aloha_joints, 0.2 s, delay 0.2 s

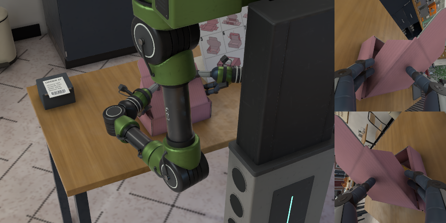R joints 9 -17 103 95 -71 59, 485 -85 925, 63 57 -52, 1 -68 -73, 65, tips 0 -41 145, 12 38 147, -12 44 146. L joints 11 -17 103 95 -73 59, 485 96 925, 63 -57 -52, -1 -68 73, 67, tips 0 43 145, 12 -42 146, -12 -42 147. Torso joints 676. Base. Camera -866 661 2009, 71 -33 -62, -43 -90 -1
[0.192, -0.289, 1.800, 1.665, -1.268, 1.036, 0.53, 0.000, 0.043, 0.145, 0.012, -0.042, 0.146, -0.012, -0.042, 0.147, 0.153, -0.290, 1.801, 1.666, -1.232, 1.034, 0.52, 0.000, -0.041, 0.145, 0.012, 0.038, 0.147, -0.012, 0.044, 0.146, 0.676, 0.000, 0.000, 0.000]

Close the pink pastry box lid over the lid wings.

[0.285, -0.255, 1.801, 1.651, -1.415, 1.029, 0.54, 0.000, 0.042, 0.145, 0.012, -0.041, 0.146, -0.012, -0.043, 0.147, 0.126, -0.311, 1.894, 1.520, -1.165, 1.178, 0.52, 0.000, -0.040, 0.145, 0.012, 0.038, 0.147, -0.012, 0.043, 0.146, 0.676, 0.000, 0.000, 0.000]
